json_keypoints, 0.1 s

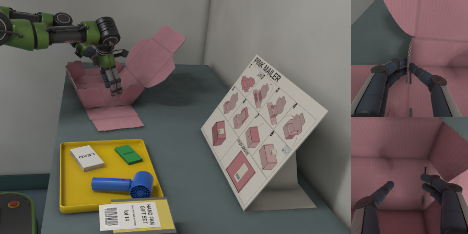R 537 -45 57, 21 1 -98, 21 -98 3, 57, tips 0 -42 148, 12 31 147, -12 34 147. L 552 165 65, 72 0 -69, 2 -100 3, 0, tips 0 5 144, 12 -9 146, -12 -8 147. Base. Camera 293 -1364 584, 32 85 -43, 94 -32 9
{"right": {"points": [511.9, -46.8, 174.5, 529.1, -7.2, 56.0, 545.2, -83.0, 58.3], "thumb": [0.0, -42.1, 147.5], "index": [11.5, 31.0, 146.8], "middle": [-11.5, 34.0, 147.4]}, "left": {"points": [465.0, 165.1, 147.5, 552.1, 154.6, 65.0, 551.6, 174.6, 64.5], "thumb": [0.0, 5.1, 144.3], "index": [11.5, -8.7, 145.5], "middle": [-11.5, -8.4, 146.7]}, "base": [0.0, 0.0, 0.000]}

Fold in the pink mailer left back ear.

{"right": {"points": [501.1, -56.3, 220.6, 525.0, -17.6, 104.7, 528.4, -84.1, 102.3], "thumb": [0.0, -32.6, 145.4], "index": [11.5, 31.3, 147.0], "middle": [-11.5, 31.1, 146.5]}, "left": {"points": [462.6, 163.7, 141.4, 548.2, 153.2, 57.3, 547.7, 173.1, 56.7], "thumb": [0.0, -18.1, 129.9], "index": [11.5, 9.6, 136.7], "middle": [-11.5, 13.0, 136.1]}, "base": [-0.2, -0.2, -0.001]}
